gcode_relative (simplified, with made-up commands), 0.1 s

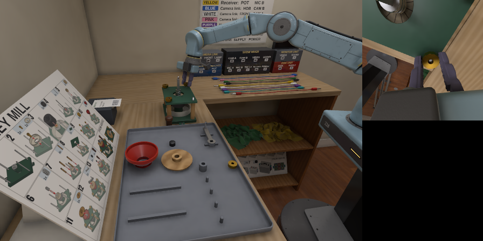R 756 -195 120, 15 17 -97, 77 -64 1, 26. Camera 710 713 451, 8 -86 -50, -100 -9 0

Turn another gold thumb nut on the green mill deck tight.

G91 G1 X1.8 Y2.2 Z-0.2 A-0.1 B0.0 C-9.8 S21.7
